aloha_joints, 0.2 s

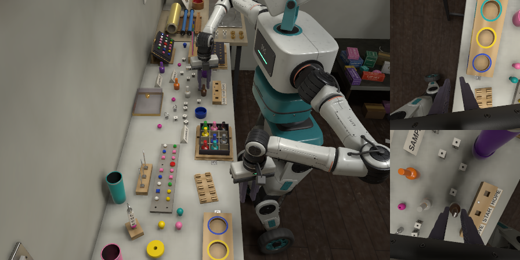R joints 99 78 -122 132 -104 72 -34, 306 -315 56, 0 0 -100, -100 -1 0, 30. L joints 116 98 -120 127 -95 89 -57, 299 419 123, 0 0 -100, 100 5 0, 25. Torso joints 387. Base. Camera 578 1018 1029, -12 -72 -69, -99 17 0
[2.025, 1.714, -2.095, 2.216, -1.665, 1.552, -1.000, 0.20, 1.722, 1.356, -2.123, 2.307, -1.823, 1.255, -0.600, 0.24, 0.387, 0.000, 0.000, 0.000]

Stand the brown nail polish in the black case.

[2.025, 1.714, -2.095, 2.215, -1.665, 1.552, -1.000, 0.20, 1.722, 1.356, -2.123, 2.305, -1.823, 1.254, -0.600, 0.00, 0.387, 0.000, 0.000, 0.000]
